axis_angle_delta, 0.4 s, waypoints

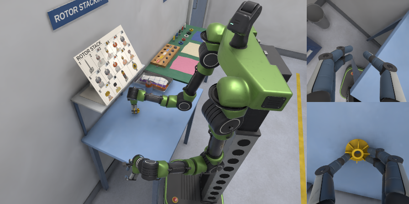R 528 -291 18, -1 1 -100, -17 99 1, 38, tips 0 -27 145, 12 30 146, -12 26 146. L 464 262 107, 47 0 -88, 23 -97 12, 24, tips 0 21 146, 12 -20 147, -12 -20 146. Base. Camera 303 767 1153, 6 -71 -70, -99 -10 2

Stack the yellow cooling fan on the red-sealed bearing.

right position: 0.0 0.1 0.5; gripper: 2.3; thumb: 0.0 1.0 -0.2; index: 0.0 -1.1 -0.2; middle: 0.0 -0.7 -0.2
left position: 0.0 0.0 0.0; rotation: 0.20 -0.98 0.01 0.1; thumb: 0.0 0.0 0.0; index: 0.0 0.0 0.0; middle: 0.0 0.1 0.0
base: 0.0 0.0 0.0
